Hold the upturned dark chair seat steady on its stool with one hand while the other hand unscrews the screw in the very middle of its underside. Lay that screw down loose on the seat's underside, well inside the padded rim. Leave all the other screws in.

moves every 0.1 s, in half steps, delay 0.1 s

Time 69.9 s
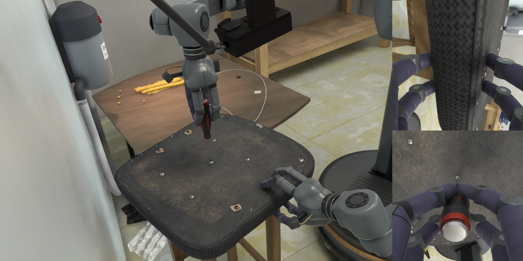C533 R489626461500600500482500598000t524490675i522509674m478507673r478491674e527570560 L532676429446542573474409533063t522546675i522463675m478463675r478545675e665623414

R500500500500598500500 Li502543483m502543482r502452485
R500500500500600500500 Li502543483m502543482r502452485
R500500500500600500500m500486493r500516492 Li502543483m502543482r502452485
R500498500500600500500 Li502543483m502543482r502452485
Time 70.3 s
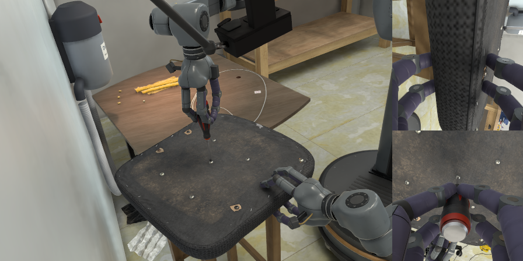C533 R489626461500600500554500584000t524490675i522509674m478507673r478491674e527570560 L532676429446542573474409533063t522546675i522463675m478463675r478545675e665623414

R500498500500600500500 Li502543483m502543482r502452485
R500498500500598500500 Li502543483m502543482r502452485
R502500500500598498500 Li502543483m502543482r502452485
R502500500500600498500 Li502543483m502543482r502452485
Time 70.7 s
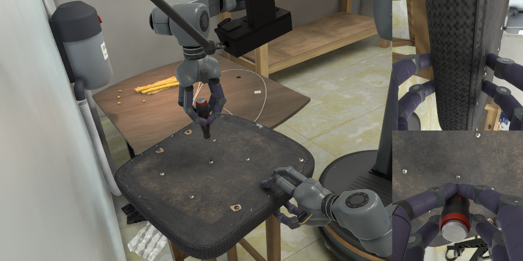C533 R489626462500600500597501524000t524490675i522509674m478507673r478491674e528571560 L532676429446542573474409533063t522546675i522463675m478463675r478545675e665623414

R500500500502600500500 Li502543483m502543482r502452485
R500498500502600500500 Li502543483m502543482r502452485
R500498500500600500500 Li502543483m502543482r502452485
R500500500500598500500 Li502543483m502543482r502452485
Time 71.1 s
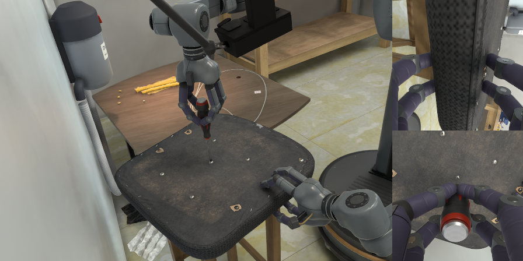C533 R489626462500600501587500450000t524490675i522509674m478507673r478491674e528572559 L532676429446542573474409533063t522546675i522463675m478463675r478545675e665623414

R500500500500598500500 Li502543483m502543482r502452485
R500500500500600500500 Li502543483m502543482r502452485
R500500500500600500500 Li502543483m502543482r502452485
R500502500500598500500 Li502543483m502543482r502452485
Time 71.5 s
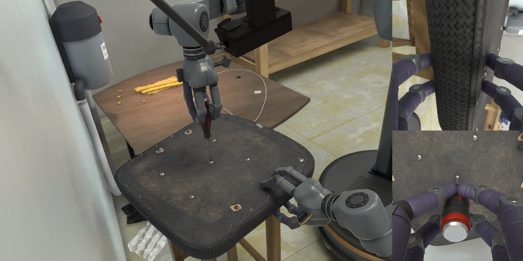C533 R489626462500600500529500404000t524490675i522509674m478507673r478491674e528574559 L532676429446542573474409533063t522546675i522463675m478463675r478545675e665623414

R500502500500546500500 Li502543483m502543482r502452485
R500502500500466500500e500492504 Li502543483m502543482r502452485
R500504500500416500500 Li502543483m502543482r502452485
R500504502500402500500 Li502543483m502543482r502452485
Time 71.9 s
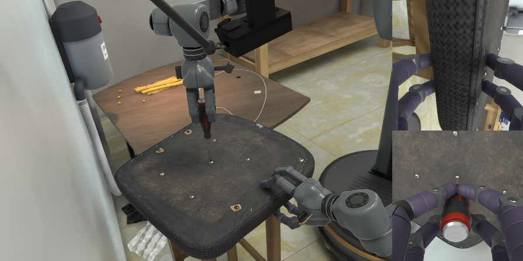C533 R489626461500600500501500400000t524490675i522509674m478507673r478491674e528574559 L532676429446542573474409533063t522546675i522463675m478463675r478545675e665623414

R502502502500400498500t498508497i500485494 Li502543483m502543482r502452485
R500504500500400498500 Li502543483m502543482r502452485
R500504500500400500500 Li502543483m502543482r502452485
R500504500500400500500 Li502543483m502543482r502452485
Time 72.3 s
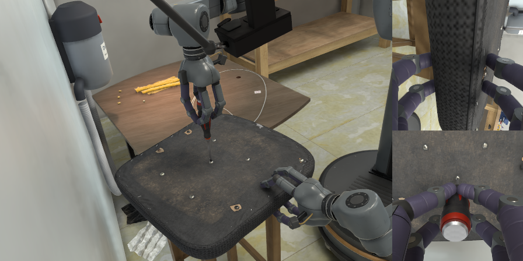C533 R489626462500600500569500428000t523490675i522508674m478507673r478491674e528572559 L532676429446542573474409533063t522546675i522463675m478463675r478545675e665623414

R500504500500400500500 Li502543483m502543482r502452485
R500504500500400500500 Li502543483m502543482r502452485
R500504500500400500500 Li502543483m502543482r502452485
R498504500500400500500 Li502543483m502543482r502452485
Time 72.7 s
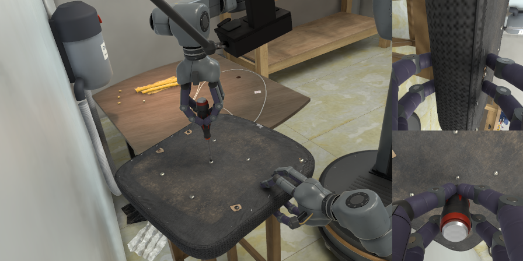C533 R489626462500600500600500495000t523490675i522508674m478507673r478491674e528572560 L532676429446542573474409533063t522546675i522463675m478463675r478545675e665623414

R498504500500400498500 Li502543483m502543482r502452485
R500504500500400498500 Li502543483m502543482r502452485
R500504500500400500500 Li502543483m502543482r502452485
R500504500500400500500 Li502543483m502543482r502452485
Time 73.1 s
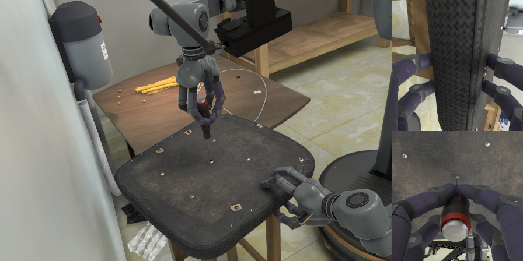C533 R489626462500600500576500565000t523490675i522508674m478507673r478491674e527571560 L532676429446542573474409533063t522546675i522463675m478463675r478545675e665623414

R500504500500400500500 Li502543483m502543482r502452485
R500504500500400500500 Li502543483m502543482r502452485
R500504500500400500500 Li502543483m502543482r502452485
R500504500500400498500 Li502543483m502543482r502452485
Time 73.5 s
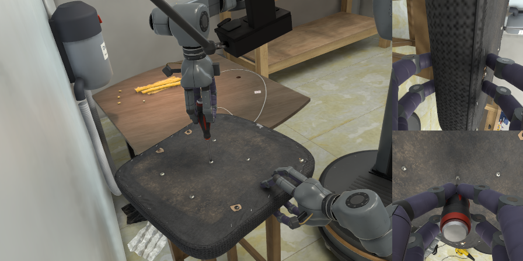C533 R489626462500600500510500600000t523490675i522508674m478507673r478491674e527570560 L532676429446542573474409533063t522546675i522463675m478463675r478545675e665623414

R500504500500400498500 Li502543483m502543482r502452485
R500504500500400500500 Li502543483m502543482r502452485
R500504500500400500500 Li502543483m502543482r502452485
R500504500500400500500 Li502543483m502543482r502452485
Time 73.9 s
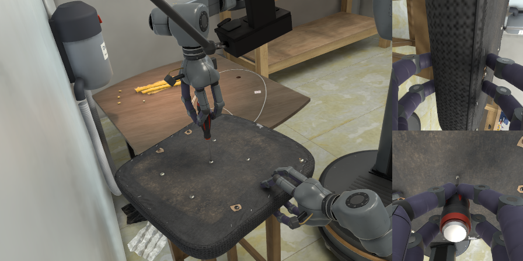C533 R489626462500600500438500579000t523490675i522508674m478507673r478491674e527570560 L532676429446542573474409533063t522546675i522463675m478463675r478545675e665623414

R500504500500402500500e500492504 Li502543483m502543482r502452485
R500504500500402500500 Li502543483m502543482r502452485
R500504502500400500500 Li502543483m502543482r502452485
R498504502500400500500 Li502543483m502543482r502452485
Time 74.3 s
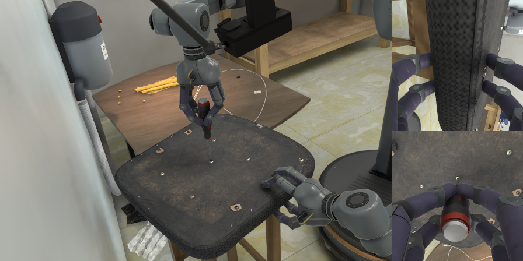C533 R489626461500600500401500515000t523490675i522508674m478507673r478491674e527569560 L532676429446542573474409533063t522546675i522463675m478463675r478545675e665623414

R498504502500400500500 Li502543483m502543482r502452485
R500504500502400500500 Li502543483m502543482r502452485
R500504500502404500500 Li502543483m502543482r502452485
R500504500500434500500 Li502543483m502543482r502452485
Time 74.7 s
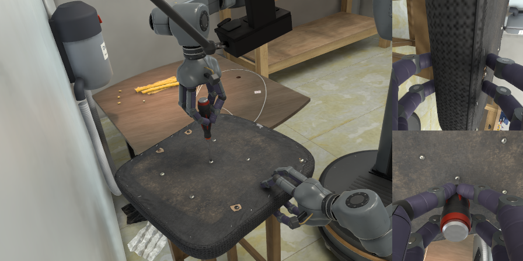C533 R489626462500600500418500443000t523490675i522508674m478507673r478491674e527568560 L532676429446542573474409533063t522546675i522463675m478463675r478545675e665623414

R498504502500474500500 Li502543483m502543482r502452485
Li502543483m502543482r502452485
Li502543483m502543482r502452485
Li502543483m502543482r502452485
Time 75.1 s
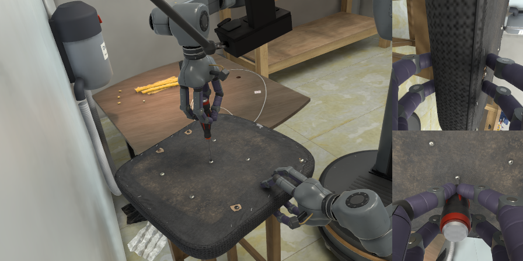C533 R489626462500600500439500421000t523490675i522508674m478507673r478491674e527568560 L532676429446542573474409533063t522546675i522463675m478463675r478545675e665623414

R500500500 Li502543483m502543482r502452485
R500498500500504500500 Li502543483m502543482r502452485
R498498500500534500500 Li502543483m502543482r502452485
R498498500500574500500 Li502543483m502543482r502452485
R500498500500596500500 Li502543483m502543482r502452485
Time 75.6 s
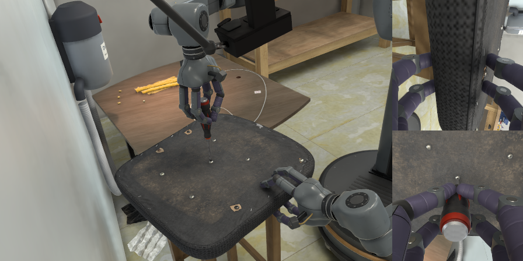C533 R489626462500600500425500434000t523490675i522508674m478507673r478491674e527568560 L532676429446542573474409533063t522546675i522463675m478463675r478545675e665623414

R502498500500600500500 Li502543483m502543482r502452485
R500498500500600500500 Li502543483m502543482r502452485
R500498500502600500500 Li502543483m502543482r502452485
R500498500502600500500e500496500 Li502543483m502543482r502452485
